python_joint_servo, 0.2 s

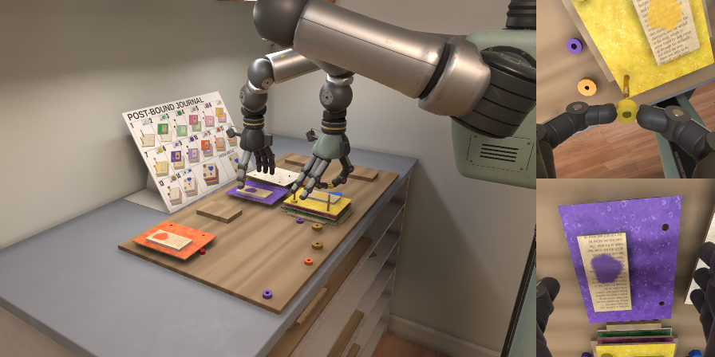R joints 101 -9 -128 48 -65 34 -120, 654 1 935, 0 0 -100, 2 -100 0, 120, tips 0 -69 145, 23 68 147, 0 68 146, -23 68 147. L joints 110 17 -109 121 -69 10 -108, 402 39 968, 0 0 -100, -51 -86 0, 14, tips 0 18 129, 23 -94 136, 0 -14 130, -23 -95 136. Torso joints 750. Base. Camera 49 948 1373, 47 -80 -37, -86 -51 1
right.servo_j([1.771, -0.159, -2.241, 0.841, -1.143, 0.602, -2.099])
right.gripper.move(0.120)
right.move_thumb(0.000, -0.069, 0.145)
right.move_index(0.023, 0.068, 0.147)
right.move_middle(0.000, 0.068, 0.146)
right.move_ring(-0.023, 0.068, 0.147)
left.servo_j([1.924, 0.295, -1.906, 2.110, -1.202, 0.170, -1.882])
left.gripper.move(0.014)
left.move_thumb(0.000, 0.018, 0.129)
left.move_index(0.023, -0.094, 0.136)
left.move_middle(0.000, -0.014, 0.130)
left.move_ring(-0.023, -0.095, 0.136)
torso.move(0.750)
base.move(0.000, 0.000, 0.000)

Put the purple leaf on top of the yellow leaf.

right.servo_j([1.746, -0.170, -2.257, 0.816, -1.128, 0.600, -2.102])
right.move_middle(0.000, 0.068, 0.147)
right.move_ring(-0.023, 0.067, 0.147)
left.servo_j([1.911, 0.287, -1.916, 2.103, -1.200, 0.156, -1.884])
left.gripper.move(0.000)
left.move_thumb(0.000, 0.016, 0.128)
left.move_index(0.023, -0.096, 0.135)
left.move_middle(0.000, -0.013, 0.129)
left.move_ring(-0.023, -0.095, 0.135)
